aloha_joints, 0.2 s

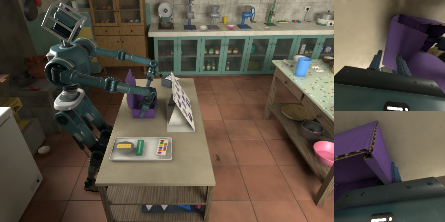R joints 79 6 -117 45 116 -81 35, 495 -92 25, -38 0 -93, -2 -100 0, 13. L joints 62 38 -68 59 106 -88 10, 509 218 91, -26 -55 -80, 0 -82 57, 39. Torso joints 425. Base. Camera 735 -1469 980, -3 83 -55, 100 3 -1
[1.077, 0.666, -1.191, 1.030, 1.857, -1.534, 0.170, 0.35, 1.375, 0.104, -2.038, 0.779, 2.031, -1.409, 0.607, 0.12, 0.425, 0.000, 0.000, 0.000]

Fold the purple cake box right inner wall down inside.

[1.083, 0.628, -1.188, 1.060, 1.848, -1.521, 0.233, 0.46, 1.336, 0.065, -2.034, 0.688, 2.053, -1.456, 0.558, 0.11, 0.424, 0.000, 0.000, 0.000]
